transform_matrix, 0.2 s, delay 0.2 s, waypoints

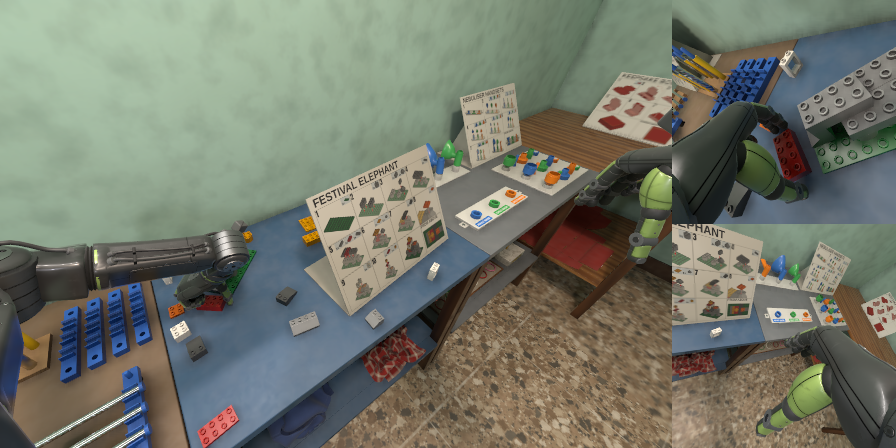R 451 -308 356, -1 0 -100, 100 1 -1, 96, tips 15 -12 123, 21 106 124, 4 106 125, -13 107 122, -28 104 102. L 438 383 22, 0 0 -100, 11 -99 0, 79, tips 15 0 125, 24 -94 125, 7 -94 125, -10 -40 66, -21 -39 60. Base. Camera 106 14 597, 75 13 -65, 17 -99 0
right matrix: -0.007 1.000 -0.006 0.451 1.000 0.007 -0.002 -0.308 -0.002 -0.006 -1.000 0.356; gripper: 0.096; thumb: 0.015 -0.012 0.123; index: 0.021 0.106 0.124; middle: 0.004 0.106 0.125; ring: -0.013 0.107 0.122; little: -0.028 0.104 0.102
left matrix: 0.994 0.109 0.001 0.438 0.109 -0.994 -0.003 0.383 0.001 0.003 -1.000 0.022; gripper: 0.079; thumb: 0.015 0.000 0.125; index: 0.024 -0.094 0.125; middle: 0.007 -0.094 0.125; ring: -0.010 -0.040 0.066; little: -0.021 -0.039 0.060
base: 0.000 0.000 0.000

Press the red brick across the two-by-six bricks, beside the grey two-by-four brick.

right matrix: 0.001 1.000 -0.001 0.451 1.000 -0.001 0.000 -0.308 0.000 -0.001 -1.000 0.356
left matrix: 0.995 0.102 0.003 0.438 0.102 -0.995 -0.003 0.383 0.003 0.004 -1.000 0.023; gripper: 0.057; thumb: 0.015 -0.010 0.125; index: 0.024 -0.082 0.125; middle: 0.007 -0.082 0.125; little: -0.021 -0.038 0.060
base: 0.000 0.001 0.000
